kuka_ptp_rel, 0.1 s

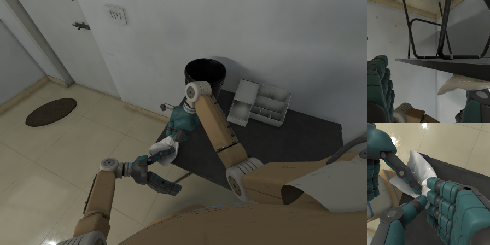R joints 16 3 93 24 -106 38, 472 -137 831, -1 34 -94, 89 -42 -16, 0, tips 0 -13 181, 43 6 184, 14 7 184, -14 7 184, -43 6 184. L joints 13 -4 53 68 -90 153, 349 -66 759, -23 -93 -28, 97 -25 0, 156, tips 0 97 180, 43 -93 184, 14 -93 184, -14 -93 184, -43 -93 184. Torso joints 599. Camera 86 -26 1488, 55 -21 -81, -35 -94 0

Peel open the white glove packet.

R: PTP_REL {A1 -0.09, A2 -0.09, A3 0.29, A4 -0.59, A5 -0.21, A6 -0.07}
L: GRIP(148.7)
